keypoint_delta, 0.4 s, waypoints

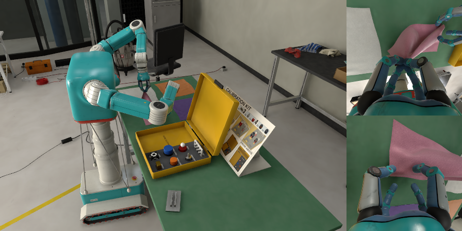R -86 906 1376, -36 92 15, 14 -10 98, 49, tips 0 -31 123, 31 0 123, 0 31 123, -32 0 123. L -191 815 1503, 6 98 -18, 89 -13 -43, 1, tips 0 6 120, 9 0 121, 0 -8 120, -4 0 119. Base. Camera 952, 0 56 83, 100 1 0

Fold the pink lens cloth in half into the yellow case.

R497516500500500505499501496t500500500i500500500m500500500r500500500 L500500501496500500504499496t500490493i481500488m500517488r515500490 B500500499
